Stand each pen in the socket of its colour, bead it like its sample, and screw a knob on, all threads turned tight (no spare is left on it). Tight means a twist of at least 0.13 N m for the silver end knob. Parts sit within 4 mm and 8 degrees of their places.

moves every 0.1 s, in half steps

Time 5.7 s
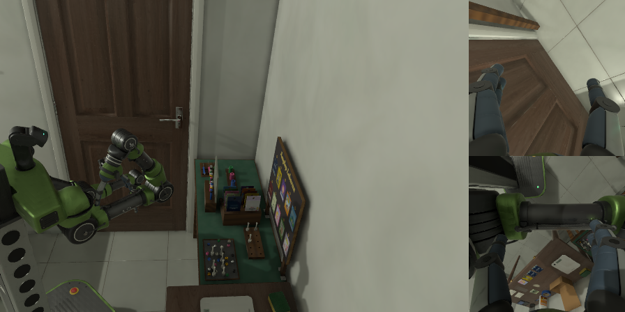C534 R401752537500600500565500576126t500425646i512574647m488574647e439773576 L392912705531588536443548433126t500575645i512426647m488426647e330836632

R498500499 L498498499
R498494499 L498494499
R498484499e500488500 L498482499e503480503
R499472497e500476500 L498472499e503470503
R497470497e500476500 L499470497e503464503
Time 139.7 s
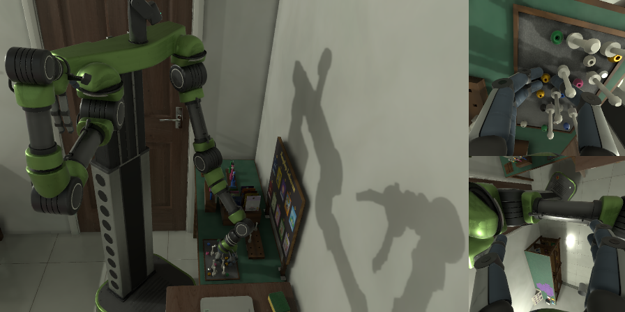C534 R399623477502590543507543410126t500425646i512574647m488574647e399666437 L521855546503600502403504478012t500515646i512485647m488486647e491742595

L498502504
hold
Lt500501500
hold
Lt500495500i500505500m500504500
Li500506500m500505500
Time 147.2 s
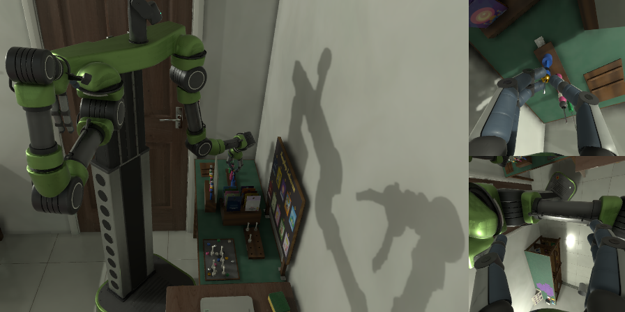C534 R399623478502590543507543410126t500425646i512574647m488574647e399666437 L529826695505600499411505546004t500512646i512490647m488491647e478748634

hold
Lt500499499i500502499m500501499
Lt500501500i500501500m500501500
Lt500502500i500498500m500498500
Lt500503500i500497500m500497500
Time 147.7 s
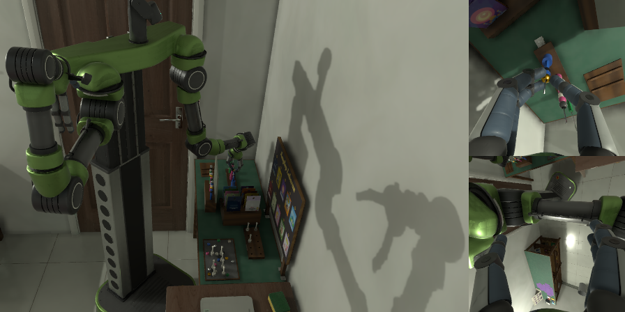C534 R399623478502590543507543410126t500425646i512574647m488574647e399666437 L529826695505600499411505546006t500514646i512490647m488491647e478748634

Lt500504500i500495500m500495500
Lt500502500
hold
Lt500499500i500498500
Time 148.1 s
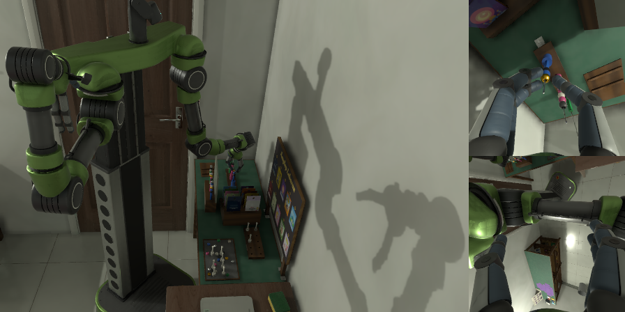C534 R399623478502590543507543410126t500425646i512574647m488574647e399666437 L529826695505600499411505546014t500517646i512485647m488486647e478748634

L499490502
L499470502i500500499
L498440495500502500500
L497408486500508500500
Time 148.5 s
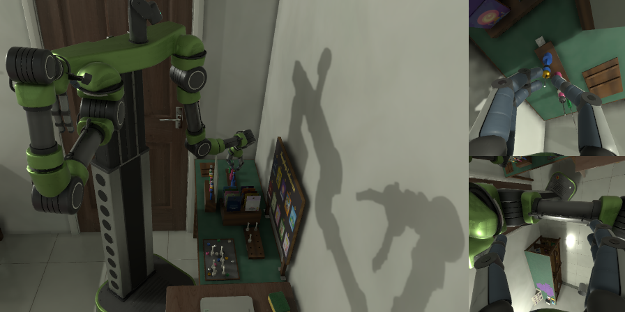C534 R399623478502590543507543410126t500425646i512574647m488574647e399666437 L529821694505600499411505546013t500516646i512485647m488486647e477748633

L497406457502524501500
L496432418504544502500
L494458382504562502500
L494470358506574502500
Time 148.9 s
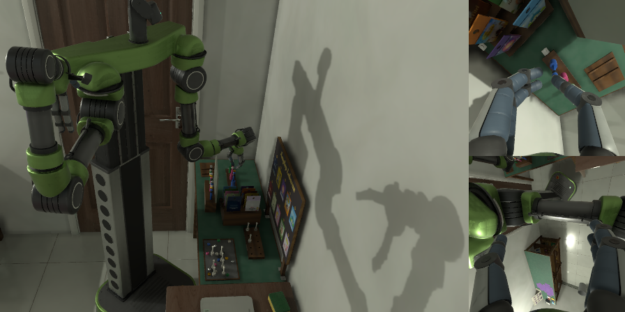C534 R399623478502590543507543410126t500425646i512574647m488574647e399666437 L528810682504600500425503566013t500516646i512485646m488486647e469749626

L491466348506578501500
L492460342506580501500
L491456339506580501500
L492456336506580501500
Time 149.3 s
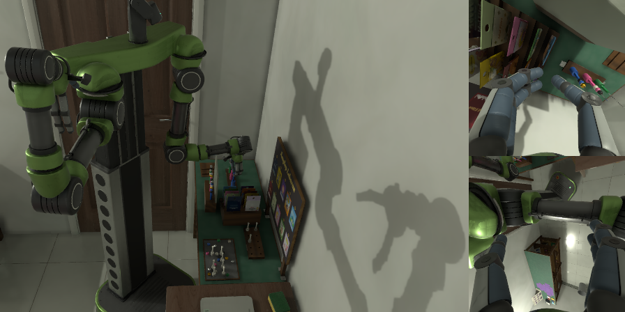C534 R399623477502590543507543410126t500425646i512574647m488574647e399666437 L527804657504600503459499591013t500516646i512485646m488486647e451749618

L493460334506580502500
L492470331504578502500
L492488331504578502500
L491510333504578502500
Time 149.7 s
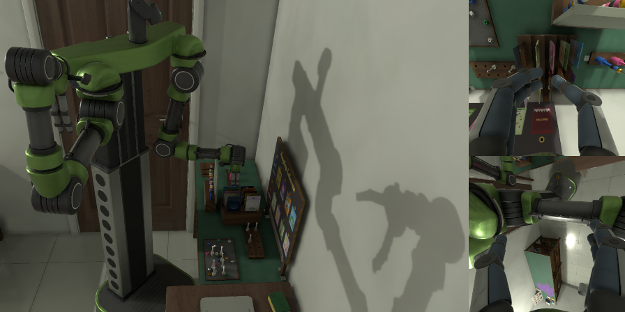C534 R399623477502590543507543410126t500425646i512574647m488574647e399666437 L526799630504600506501494600013t500516646i512485646m488486647e440746626

L492536336504578502500
L493564345504576502500
L493590353504572502500
L494612367504566502500
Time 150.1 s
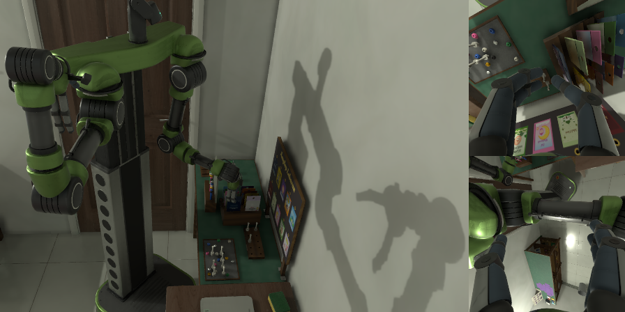C534 R399623477502590543507543410126t500425646i512574647m488574647e399666437 L526809606506600507540491591013t500516646i512485646m488486647e444747635

L495630380502560501500
L495642395502556501500
L495650411501548503500
L496650424501542503500
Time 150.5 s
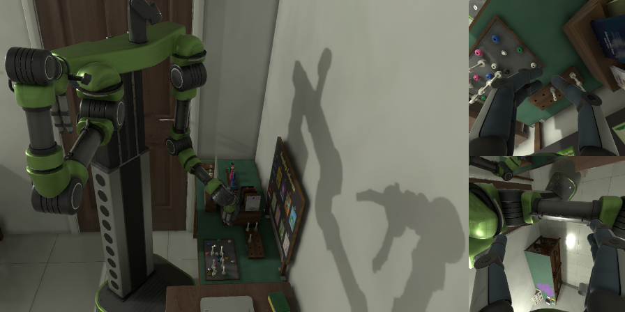C534 R399623477502590543507543410126t500425646i512574647m488574647e399666437 L525831589507599508565489575013t500516646i512485646m488486647e454748633

L496636444499532502500
L495610465
L496576483498510499500
L498542495
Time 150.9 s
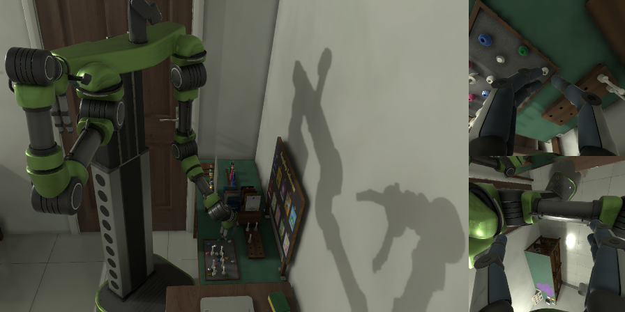C534 R399623477502590543507543410126t500425646i512574647m488574647e399666437 L525848583508599507573489567013t500516646i512485646m488486647e461750626

hold
hold
hold
hold
L503512503
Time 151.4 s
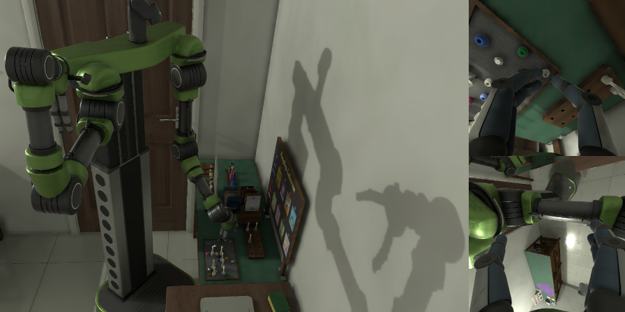C534 R399623477502590543507543410126t500425646i512574647m488574647e399666437 L524849583508599507573489567013t500516646i512485646m488486647e462750625

L505524504
L505532504
L505534504
L503524503
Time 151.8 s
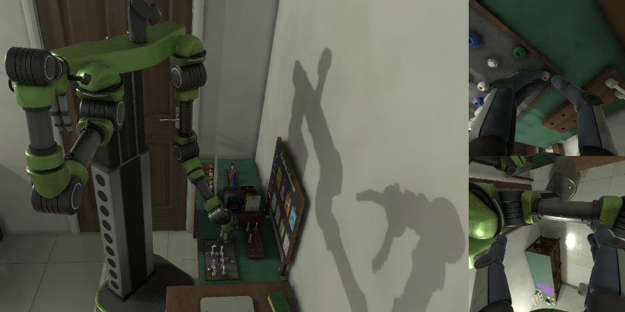C534 R399623477502590543507543410126t500425646i512574647m488574647e399666437 L525853583508599507573489567013t500516646i512485646m488486647e464750623

hold
hold
hold
hold
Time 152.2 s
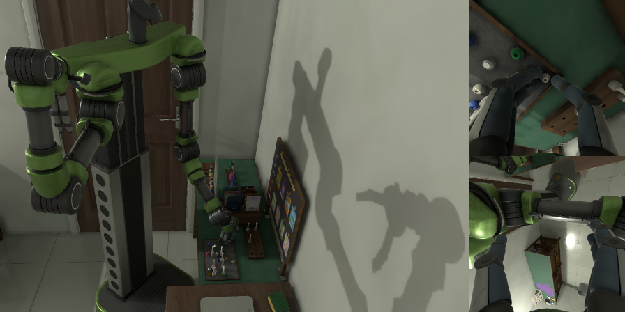C534 R399623477502590543507543410126t500425646i512574647m488574647e399666437 L525855583508599507573489567013t500516646i512485646m488486647e465750622

hold
Lt500495500i500504500m500505500
Lt500494500i500505500
Li500505500m500506500
Lt500493499i500505500m500506500
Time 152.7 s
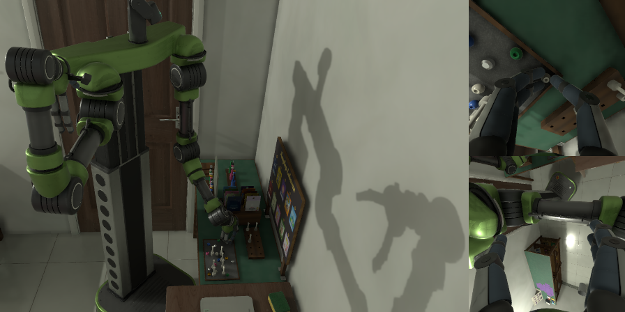C534 R399623478502590543507543410126t500425646i512574647m488574647e399666437 L526855584508599507573489567007t500514647i512489647m488490647e465750622

Lt500497499i500505500m500506500
Li500505500m500501499
Lt500495498i500501499m500503498
hold
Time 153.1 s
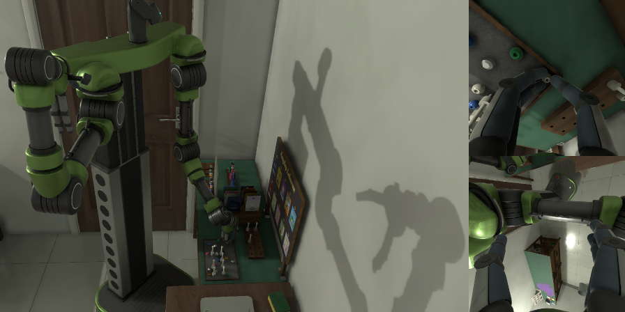C534 R399623477502590543507543410126t500425646i512574647m488574647e399666437 L526855583508599507573489567005t500514647i512492647m488492647e465750622

hold
L499492502
L499480502
L499468502
